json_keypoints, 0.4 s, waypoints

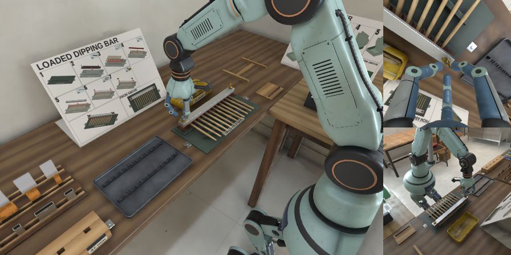R 478 -45 78, 0 0 -100, 2 100 0, 21, tips 0 -19 147, 16 10 147, -16 10 147. Base. Camera 85 504 634, 39 -62 -68, -84 -55 2
{"arm": {"points": [478.4, -45.1, 198.2, 478.0, -65.8, 78.2, 478.9, -24.3, 78.2], "thumb": [0.0, -18.7, 146.7], "index": [16.1, 9.6, 146.8], "middle": [-16.1, 9.5, 146.8]}, "base": [0.0, 0.0, 0.000]}

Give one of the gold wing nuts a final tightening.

{"arm": {"points": [477.8, -44.9, 180.1, 477.6, -66.0, 60.2, 478.7, -24.2, 60.1], "thumb": [0.0, -19.2, 147.4], "index": [15.9, 9.7, 146.8], "middle": [-16.2, 9.7, 146.9]}, "base": [0.1, 0.0, 0.000]}
